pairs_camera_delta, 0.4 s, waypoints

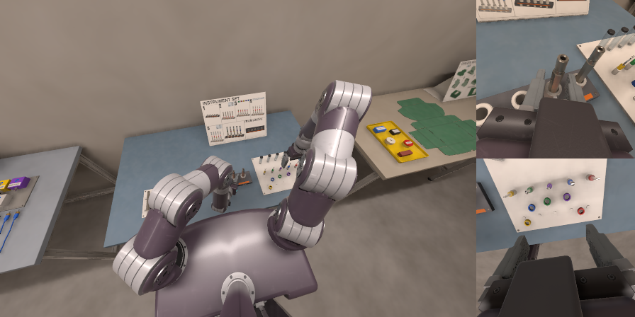R 281 22 814, 0 55 84, 97 -20 13, 94. L -26 99 907, 26 -50 83, 96 24 -15, 34. Base. Camera 885, 0 -54 -84

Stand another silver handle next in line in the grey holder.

R: position x=+0 y=+0 z=+0 | L: position x=-22 y=+17 z=-41 rotation rx=-10.4 ry=-1.1 rz=+1.3 | base forward=+0 left=+0 turn_left=+0.0
